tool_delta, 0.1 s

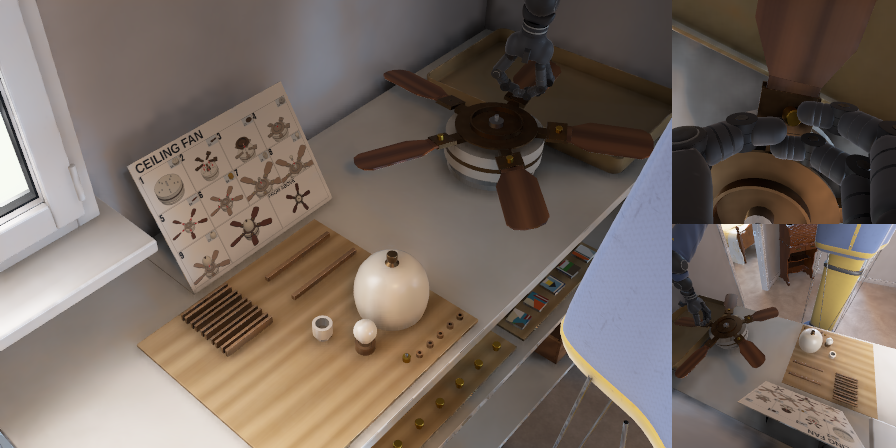R 424 1070 1679, -8 99 7, 92 10 -37, 0, tips 0 -9 156, 15 20 162, -15 -1 155. Base. Camera 1996, -2 66 75, 100 3 0

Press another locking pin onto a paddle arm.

R497498509495501500500t500520485i500470484m500491494 B500500500
